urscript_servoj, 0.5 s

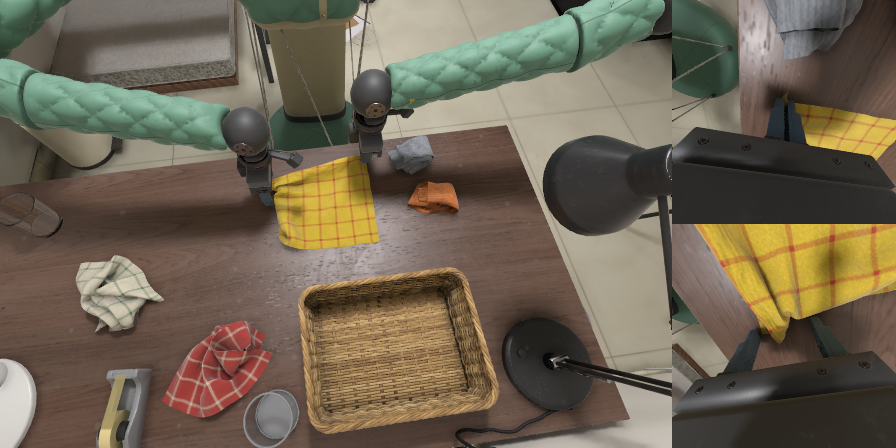R joints 84 45 -105 126 -106 77 -6, 573 -122 19, 0 0 -100, 100 0 0, 71. L joints 88 45 -110 133 73 -75 0, 515 124 28, 0 0 -100, 100 0 0, 3. Torso joints 589. Base. Camera 997 16 740, -40 2 -92, 9 100 -1
servoj([1.4582, 0.7845, -1.8318, 2.2005, -1.8484, 1.3451, -0.1084]) # right
rq_move(90) # right
servoj([1.5296, 0.7938, -1.9281, 2.3269, 1.2671, -1.3145, 0.0073]) # left
rq_move(249) # left
set_torso([0.589])
set_base([0.000, 0.000, 0.0000])

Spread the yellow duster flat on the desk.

servoj([1.5042, 0.8082, -1.7990, 2.2466, -1.7886, 1.3843, -0.1699]) # right
rq_move(93) # right
servoj([1.5282, 0.7939, -1.9285, 2.3297, 1.2653, -1.3150, 0.0103]) # left
rq_move(243) # left
set_base([0.000, 0.000, 0.0003])
